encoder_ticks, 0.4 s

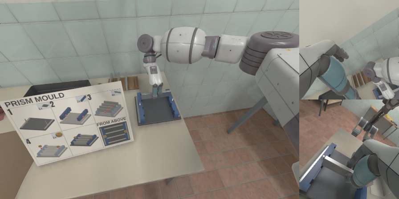R joints 111 34 -96 87 118 -104 -123, 649 -141 102, -2 -1 -100, -100 4 2, 6, tips 21 47 152, 29 73 155, 6 74 154. L joints 130 16 -59 96 69 -115 69, 665 -72 588, 0 0 -100, -100 0 0, 119, tips 22 14 152, 30 -130 154, 6 -130 154. Torso joints 460. Base. Head -11 49. Camera 204 -15 575, 65 -13 -75, -20 -98 0
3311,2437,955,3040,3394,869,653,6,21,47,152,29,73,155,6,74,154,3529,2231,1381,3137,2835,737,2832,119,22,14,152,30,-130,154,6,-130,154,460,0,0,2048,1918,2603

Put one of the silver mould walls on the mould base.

3303,2423,951,3021,3395,857,654,0,24,70,143,29,56,148,6,67,151,3529,2231,1381,3138,2836,737,2833,119,22,14,152,30,-130,154,6,-130,154,460,0,0,2048,1919,2604
